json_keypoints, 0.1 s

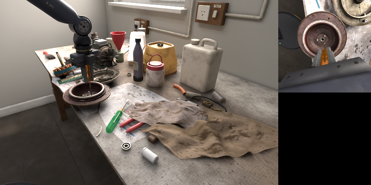R 582 12 125, 0 0 -100, 96 27 0, 19. Base. Camera 348 -702 461, 50 71 -49, 82 -58 0
{"arm": {"points": [581.6, 11.6, 244.8, 563.3, 6.3, 124.8, 600.9, 16.9, 124.9]}, "base": [0.0, 0.0, 0.000]}

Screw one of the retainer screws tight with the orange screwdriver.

{"arm": {"points": [581.1, 11.0, 245.0, 574.3, 4.1, 124.9, 588.5, 18.3, 125.0]}}
